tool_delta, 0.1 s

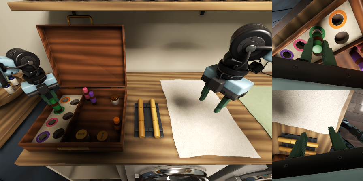R 258 303 271, 0 100 0, 43 0 -90, 50. L -392 398 372, 0 100 0, 75 0 66, 22. Base. Head 0 42. Camera 500, 0 67 74, 100 0 0

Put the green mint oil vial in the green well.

R500500500 L499499506500500500478 B500500500 E500500
